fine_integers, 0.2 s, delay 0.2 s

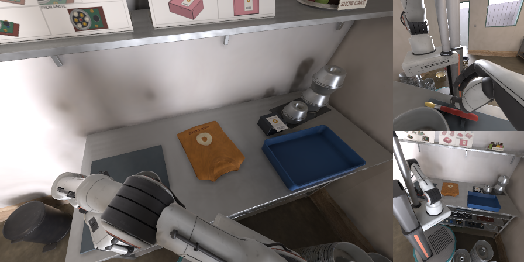R 10 424 945, 34 -55 -77, -72 -67 16, 28, tips 21 42 177, 33 91 178, 9 91 178, -14 57 94, -31 56 85. Base. Head 26 50. Camera 8 193 1645, 58 28 -77, 44 -90 0
966,42442,94481,24332,-9772,7705,2833,2105,4151,17671,3339,9115,17787,911,9114,17782,-1404,5721,9406,-3055,5556,8507,0,0,0,4554,8727

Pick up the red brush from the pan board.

1261,42052,94346,24243,-9519,7786,2803,2094,4120,17635,3321,9065,17789,911,9127,17788,-1404,5720,9415,-3030,5558,8514,1,-2,2,4551,8726
